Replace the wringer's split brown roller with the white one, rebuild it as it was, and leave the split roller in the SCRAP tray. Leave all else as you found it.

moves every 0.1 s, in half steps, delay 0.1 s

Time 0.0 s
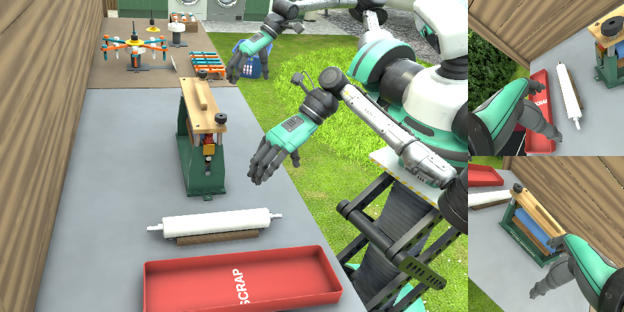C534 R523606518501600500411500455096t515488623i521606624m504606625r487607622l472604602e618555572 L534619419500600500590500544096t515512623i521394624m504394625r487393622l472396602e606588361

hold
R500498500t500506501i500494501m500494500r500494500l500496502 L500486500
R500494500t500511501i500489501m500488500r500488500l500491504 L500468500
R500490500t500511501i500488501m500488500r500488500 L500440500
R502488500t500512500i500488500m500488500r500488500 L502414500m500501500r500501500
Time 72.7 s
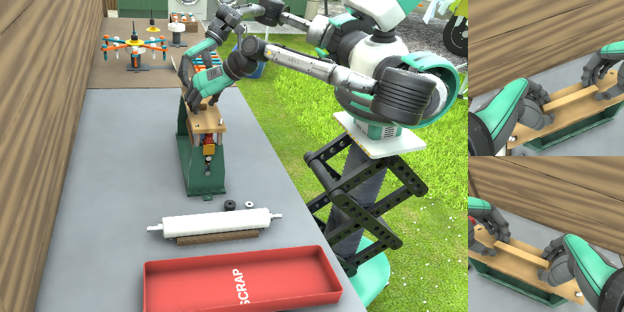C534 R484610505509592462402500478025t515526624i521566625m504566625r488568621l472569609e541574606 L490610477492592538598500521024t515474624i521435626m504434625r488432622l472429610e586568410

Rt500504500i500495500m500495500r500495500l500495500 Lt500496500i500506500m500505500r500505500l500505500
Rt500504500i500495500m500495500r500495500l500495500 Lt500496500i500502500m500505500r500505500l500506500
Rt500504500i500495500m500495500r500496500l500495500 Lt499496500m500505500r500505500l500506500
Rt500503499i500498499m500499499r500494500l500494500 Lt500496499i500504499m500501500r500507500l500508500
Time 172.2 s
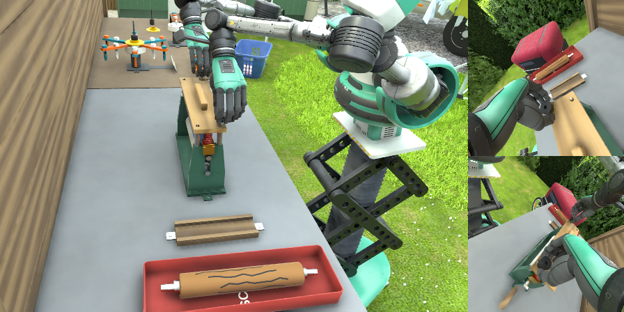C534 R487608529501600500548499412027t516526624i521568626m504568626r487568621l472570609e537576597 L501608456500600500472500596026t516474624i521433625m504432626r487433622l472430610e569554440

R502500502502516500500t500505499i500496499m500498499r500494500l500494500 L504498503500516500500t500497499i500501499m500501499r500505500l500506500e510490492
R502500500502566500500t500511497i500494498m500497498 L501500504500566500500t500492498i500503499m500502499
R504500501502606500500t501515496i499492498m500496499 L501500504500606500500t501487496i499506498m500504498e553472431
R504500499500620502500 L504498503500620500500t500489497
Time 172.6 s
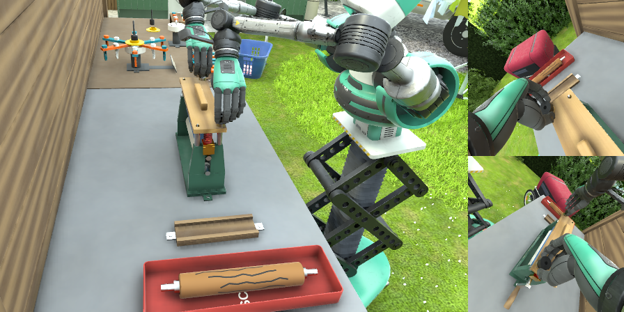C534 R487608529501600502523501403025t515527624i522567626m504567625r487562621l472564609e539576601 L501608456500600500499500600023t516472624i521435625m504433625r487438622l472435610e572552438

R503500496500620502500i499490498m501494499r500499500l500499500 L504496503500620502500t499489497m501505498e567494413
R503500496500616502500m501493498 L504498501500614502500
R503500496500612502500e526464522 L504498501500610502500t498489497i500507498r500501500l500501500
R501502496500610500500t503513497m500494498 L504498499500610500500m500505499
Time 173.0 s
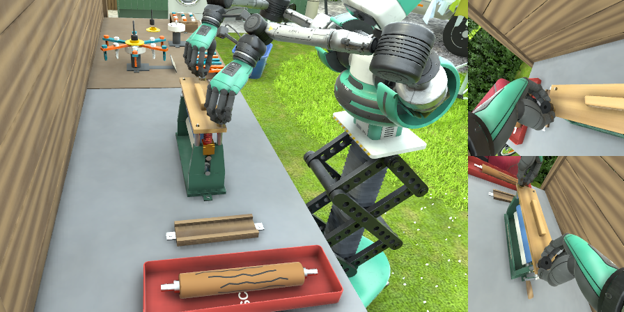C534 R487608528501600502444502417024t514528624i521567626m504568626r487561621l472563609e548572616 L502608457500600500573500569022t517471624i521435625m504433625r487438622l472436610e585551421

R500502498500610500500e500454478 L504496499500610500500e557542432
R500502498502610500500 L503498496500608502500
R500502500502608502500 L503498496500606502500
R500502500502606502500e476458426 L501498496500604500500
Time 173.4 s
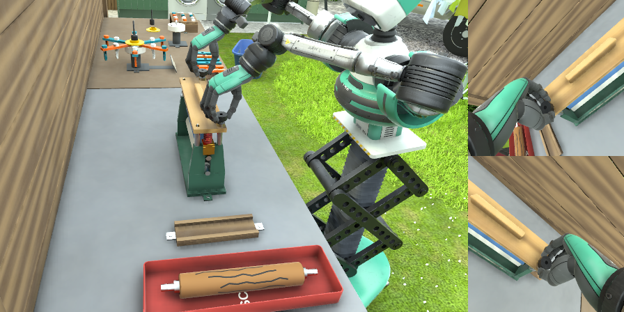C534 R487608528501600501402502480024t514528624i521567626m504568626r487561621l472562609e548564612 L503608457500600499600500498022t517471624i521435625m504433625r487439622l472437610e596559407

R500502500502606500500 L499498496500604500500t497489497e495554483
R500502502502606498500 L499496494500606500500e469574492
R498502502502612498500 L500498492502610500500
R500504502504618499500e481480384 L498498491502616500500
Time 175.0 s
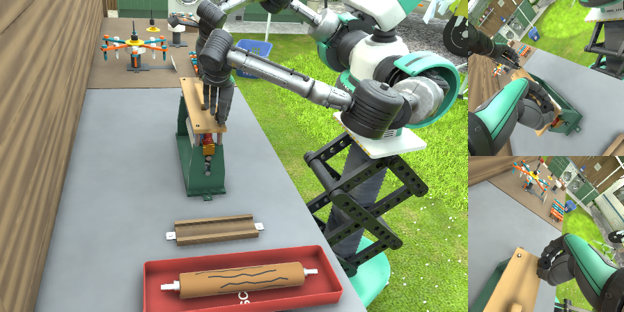C534 R486608528500600501489499599024t517527624i521567626m504566625r487561621l472562609e541553569 L503608456499600500488500401022t516471624i521435625m504433626r487439622l472437610e576578416

L500500500500500500500
hold
hold
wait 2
R500500500500502500500t499507498i499495498m500498499 L496498499500502498500t498494499i500503500m500504499
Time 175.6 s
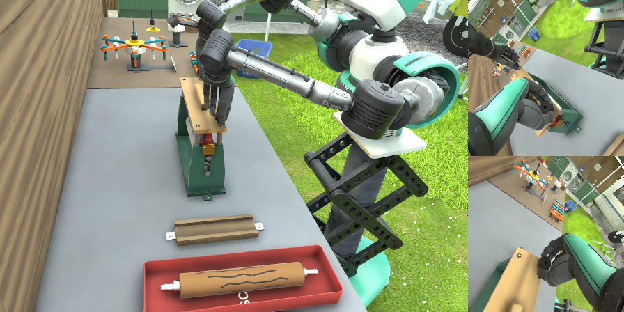C534 R486608528500600501489499599024t516527624i521566626m503566625r487561621l472562609e541553569 L503608456499600500488500401022t515471624i521435625m504433626r487439622l472437610e576578416

R500500500500498500500t500501500i500499500m500499500 L496498499498496498500t500499500i500501500m500501500
R500500500500456498500t500499500i500501500m500501500r500501500l500501500 L496498501498454498500t500501500i500499500m500499500r500499500l500499500
R500500498500408498500t500499500i500502500m500502500r500502500l500502500 L496498501500406500500t500502500i500499500m500498500r500498500l500498500
R502500498498384500500t500498500i500502500m500503500r500503500l500503500e523470597 L500498502502382500500t499502500i500498500m500498500r500497500l500497500e585490432
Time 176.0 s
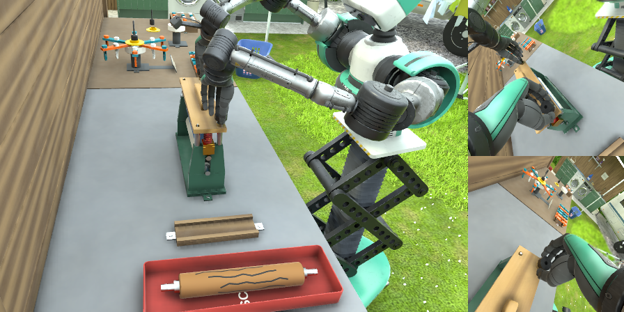C534 R486608528501600501470499595027t517526624i521568626m503567626r487561621l472563609e542553571 L503608456500600499508499400025t516473624i522433625m504431626r487439622l472436610e578578414

R504500499498382500500t500497500i500503500m500503500r500504500l500504500 L500498502502380502500t499502500i500498500m500497500r500496500l500496500
R504498499498386500500i500505500m500504500r500505500l500505500 L500498502502384500500t499503500i499498500
R504500499498388500500t499498500i500503500m500502500r500508500l500509500e524516605 L497500504502388500500i499499499
R502500500498392500500m501501500r500507500 L497500504502390502500
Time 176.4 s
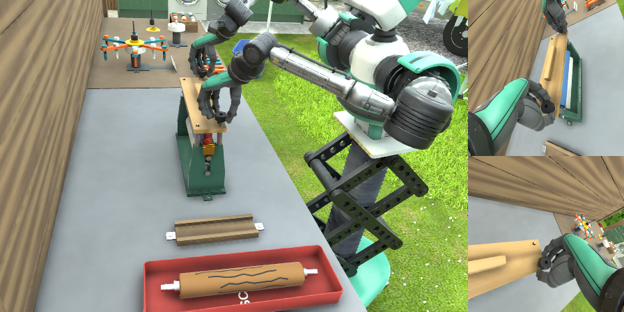C534 R486608527501600501409501542034t516523624i521572626m503571626r487566621l472568609e546550592 L503608457501600499579499439031t515475624i522430625m504428626r487435622l472432610e593575403

R504500503498392500500i500499499 L497498504502392502500t500501500r500495500l500495500e504458509
R504500503498394500500 L497498504502392500500t500501500i500499500m500500499r500493500l500494500
R501498504498396500500e518544563 L498498502500394500500i500499501
R499500504498398500500 L498500502500394500500
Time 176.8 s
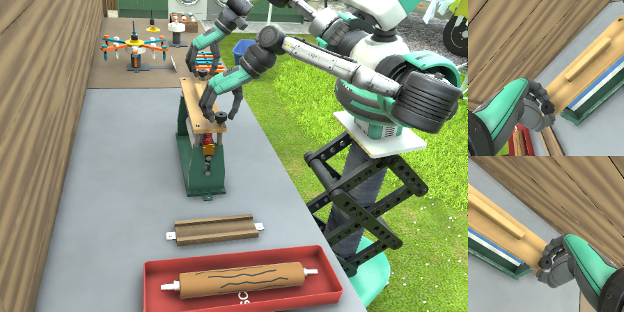C534 R487608528501600502406501467034t516522624i521571625m504572626r487572621l472574609e550557610 L502608457500600500599500511033t515477624i521430625m504428626r487429622l472428610e594568404

R500498502498398500500 L498500500500394500500t500501500e443464558
R498498502498398500500e480568510 L496500497500396500500
R497498504498392500500e462584486 L498500498498392498500e465482542
R496502507498384498500 L498502500499384496500e434470593
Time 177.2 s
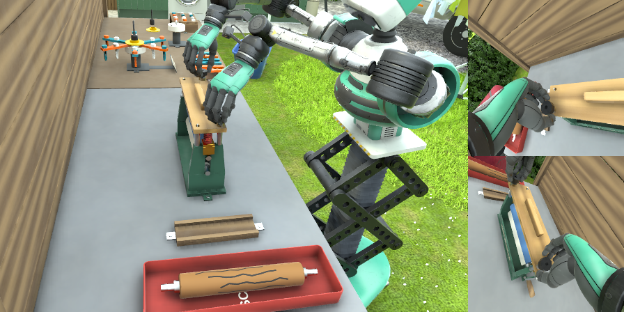C534 R487607528500600502452502412034t516522624i521572625m504572626r487572621l472574609e549567616 L502608457499600501566501575034t515477624i521429626m504428625r487428622l472426610e584561415

R499502506500378498500 L498504502499376494500e441448619
R497502504500376498500 L500500500499374496500e452450625
R500498502498400500500t499505500i500496500m500494499r500495500l500495500 L502494498498398500500t500496500i500505500m500505500r500506500l500505500e467476593
R502498498498442500500 L502496498500444500500
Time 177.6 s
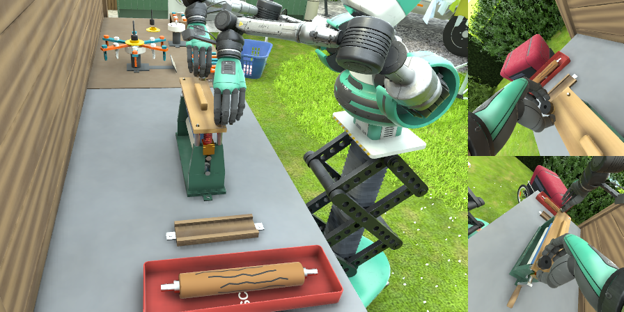C534 R487608529500600501534501406034t515522624i521572625m504571626r487572621l472574609e540577604 L501608457500600500487500599034t515478624i521429626m504428625r487428622l472426610e572553436

R502498498502476500500t500505500m500499499r500495500l500495500 L502498498500478500500t500496500i500506500r500506500
R502500500502490498500t500504500i500502500m500501500r500496500l500496500 L504498501500490500500t500496500m499500500r500504500l500504500
R502500502502520500500t501503499i500499499m500499499r500497500l500496500 L502498502500520500500t500499500m499500500r500505500l500505500
R502500500502572500500t501509497i499496499m500496499 L499500504500572500500t500495499i500503499m500501500e535476456
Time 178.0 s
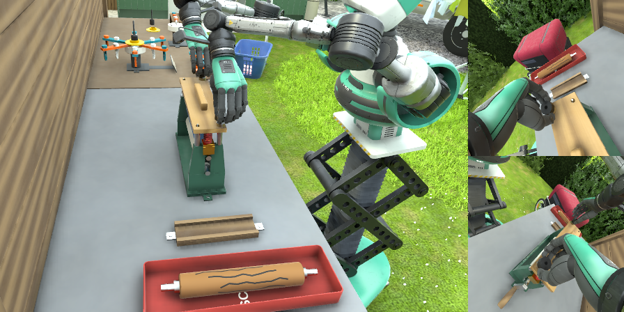C534 R487608529501600501550500413028t515527624i521569625m504570625r487566621l472568609e537577596 L502608456500600500470500595026t515474624i521434626m504432625r487435622l472432610e569553442

R504498499502610500500t501513497i499492499m500495499 L502498502500610500500t500491498i499506498m500503499
R507498497500622502500t501511497m500495499r500499500 L505496503500620500500t500488497i499507498m501504499e564480417
R503498496498620502500 L505496503500618500500
R503498496498614502500m500494498 L506496501498614502500t499488497i500509498m500505499r500502500l500502500
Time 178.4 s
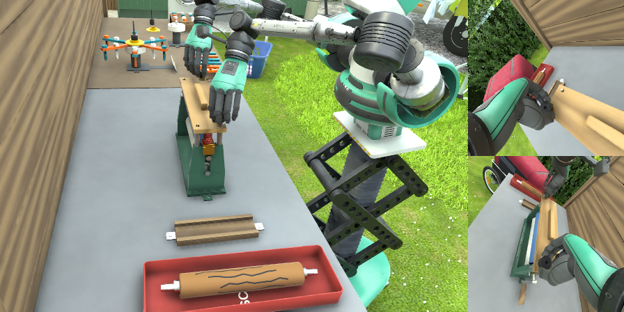C534 R487608529501600502478502402025t514530624i521569625m504569625r487564621l472566609e544576611 L501608457500600500542500591023t517472624i521435625m504433625r487438622l472436610e578549430

R501500494500610502500 L504498501500612502500l500503500e566526415
R501500496500608502500e509460496 L504496499500610500500t498488497
R501500496500610502500 L504496499500610500500m500505498
R499500496502608500500 L505498497500608500500
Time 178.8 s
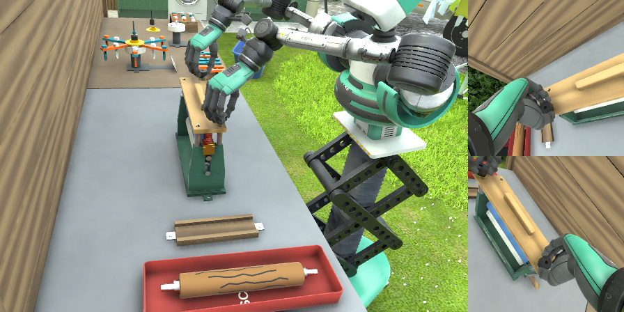C534 R487608528501600501415501447024t514529624i521568625m503569625r487564621l472566609e549570616 L502608457501600499594499534022t517471624i522435626m504433626r487440622l472438610e591553414

R498500498502606500500e476458438 L503498495502606502500e533550456
R498500500502606500500 L501498494502604500500
R498498500502604500500 L501496494500602500500e494560480
R496500499502602500500 L499498494500600500500e467578489
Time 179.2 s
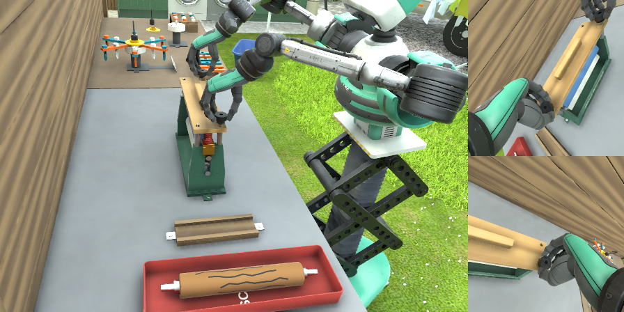C534 R487608528501600500402501519024t515529624i521568625m503568625r487564621l472566609e545562605 L503608457501600499592499460022t516472624i522435626m503433625r487440622l472439610e598563405

R496500501502608500500 L500498492500606500500
R498500502502614500500e487470391 L498498491502614500500
R498500502502620498500m501497499e503456376 L497498493502622498500t497489497
R497498504502620500500t501510498i500495499e503476384 L497498493502622498500t497491498i499508498m501504499
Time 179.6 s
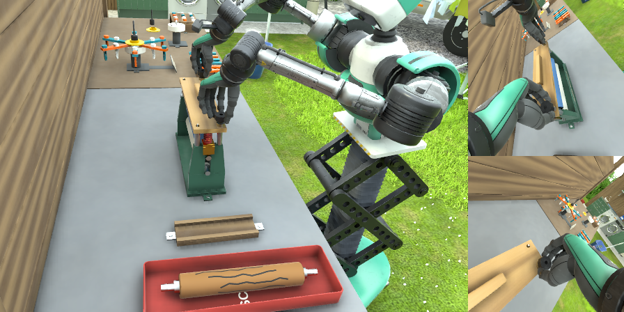C534 R486608528501600500444500583024t515528624i521568625m503568625r487564621l472566609e540557585 L503608457500600499538499407022t517471624i522435626m503433625r487440622l472439610e589575406

R498498502502588502500t500504499i500498499m500499500 L497498495502588500500t499496499i500503499m500502500
R500498502500540500500t500499500i500501500m499500500 L496498499500540500500t500501500i500500499m499500500
R500498500500472500500m499501500r500501500l500501500 L498498500498474500500t500501500i500499500m500499500r500499500l500499500
R502500500500416500500t501498500i500502500m500502500r500503500l500503500e515472566 L498498500500416500500t499502500i500499500m500498500r500497500l500497500
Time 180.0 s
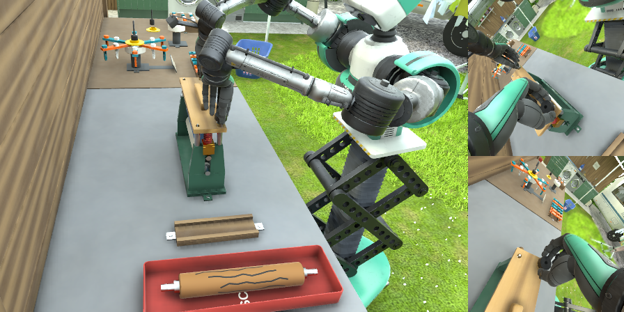C534 R486608528501600501489499599027t514527624i521569625m503568625r487564621l472566609e540555569 L503608456499600499490499401024t518472624i522433626m503432626r487440622l472439610e576576416

R504500499500386500500t500498500i500503500m500503500r500504500l500504500 L500498500502386500500t498502500i500498500m500497500r500496500l500496500
R506498499498380500500i500502500m500501500l500503500e524482605 L502498502502380500500t499505500i499496500m500495500r500494500l500494500
R504498499498382500500 L499500504502384500500t499504500i499496499r500490500l500491500
R502500500498386500500t500498500r500504500l500504500 L499498506502388500500t499503500i498497499m501498500l501491500
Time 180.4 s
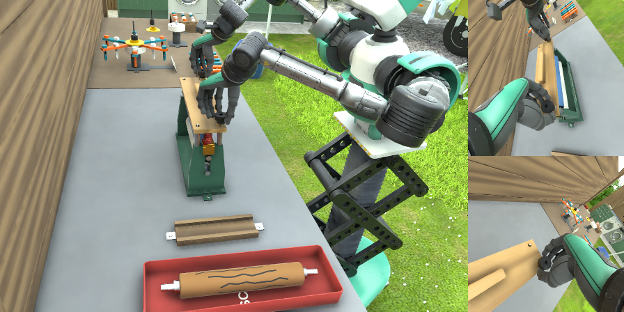C534 R486608528501600501423500563031t515525624i521571625m503571625r487567621l472569609e544551585 L503608456500600499563499422032t517476624i522429626m503428626r487435622l472434610e590575405

R502500498498390500500m501500500r500504500l500505500e526524601 L499500506502390500500t499501500i499499500m501501500
R504500501498390500500m501501500 L497498504502392502500t499501500i500501500
R504498501498390500500t500499500r500502500l501502500 L498498502502392502500e485458522
R504498503498390500500 L498498502500392500500
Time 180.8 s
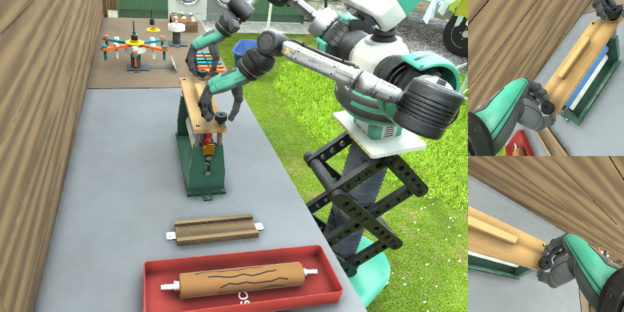C534 R487608528501600502400502490033t515523624i521571625m504571625r487571621l472574609e548555605 L502608457500600500599500488034t516477624i521428626m504428626r487428622l473426610e596570403

R502496502498392502500 L496500501500390500500t499500500
R499498504496394501500 L496502499500392498500e441460561
R497498504496394501500e487560514 L496500499500394498500
R497498504498392500500e468576487 L498500498498390498500e464478546
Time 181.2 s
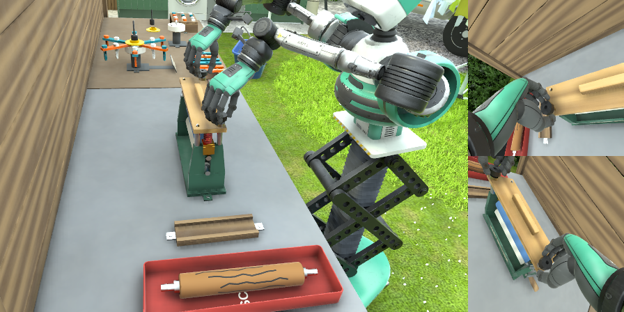C534 R487608528501600502435502424033t515523624i521571625m504572625r487572622l473574609e550565616 L502608457500600501580500560034t515478624i521428625m504428626r487428622l473426610e588561411

R499498504500384500500 L500502498498384498500e433478588
R497500504498378498500 L500504500499376496500e439462610
R497498504498376500500 L500500500499374496500e447460620
R500500502498396500500t500504500i500495500m500495500r500495500l500496500 L500496500500396498500t500495500i500505500m500506500r500506500l500503500
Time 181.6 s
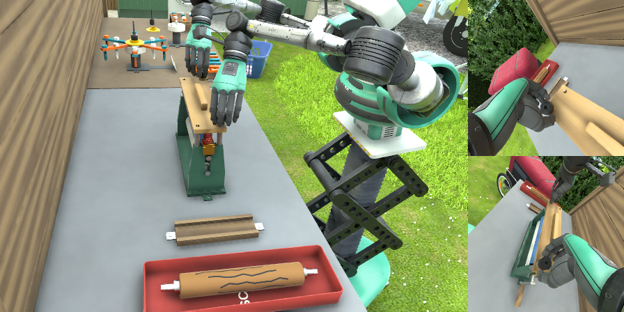C534 R487608529501600501512501401033t515523624i521571625m504572625r487572622l473574609e542576609 L502608456500600500510500600034t515478624i521428625m504428626r487428622l473426610e575555429

R500498500500438500500 L502496500500440500500
R500500498502474500500i500495500m500495500r500495500l500496500 L504500499500474500500t500495500i500505500m500506500r500506500l500503500e489502522
R502498500502490500500t500503501i500499500m500501500r500496500l500495500 L502498498500490500500t500498500i500502500m500502499r500504500l500504500
R502498502500518500500t500499500i500499500m500499500r500495500l500494500 L501498504500516500500t500495499i500502500m500501499r500505500l500507500e512480502
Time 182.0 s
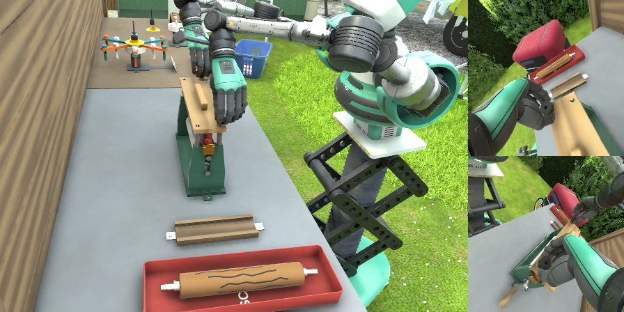C534 R487608529500600501550501413026t515526624i521567626m504567625r487567622l473570609e537577596 L502608456499600500470500595026t515474625i521434625m504433626r487434622l473429610e569554441

R500498500500566500500t501506498i500497499m500499499 L499498504500566500500t501489497i500504499m500502499
R502500498502606500500t501511497i499493498m500496499r500497500l500497500 L502498502500606500500t501486496i499507498m500504498
R504500499500620502500t501513497i499492498m500495499 L504496503498620500500t500488497m500505498
R503500496500620502500t501510498i499492498e548478573 L504496501498618500500t500488497i499507498m500507498r500501500l500502500e565496413
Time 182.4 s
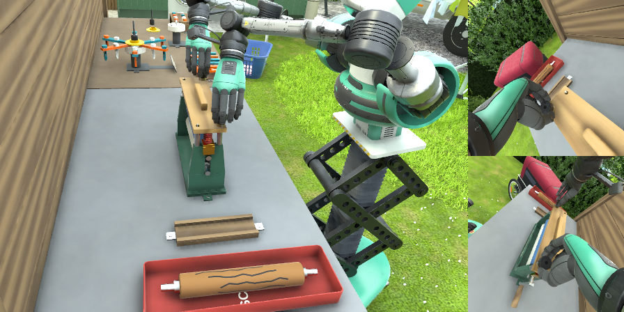C534 R487608529501600502502502400024t515529623i521567625m504568625r487562622l473564609e541578606 L501608457500600500520500598023t517471624i521434625m504433625r487438622l473435610e575549435

R501500496498616502500i500491498m500494498r500499500l500499500 L504496501500614500500t498488497
R501500496498612502500 L504496501500612500500
R501500496500610502500t501510497i499492498 L504498499500610502500e563536421
R500500498500610500500e497458477 L502498498500608502500
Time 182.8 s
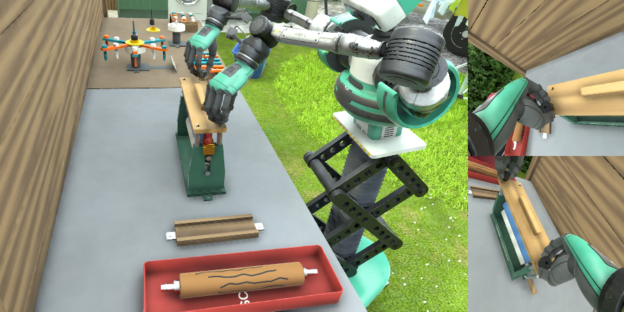C534 R487608528501600501429501430023t515529624i522566625m504568625r487561622l472564609e548573617 L502608457501600499585500553022t517471624i521434625m504433626r487439622l473437610e588552417

R498500498500608500500 L503496496500608500500
R498500500502606500500 L503496496500606500500
R498500500502604500500e474462429 L501498496502604500500
R498500502502604500500 L501496496502602500500e496554481
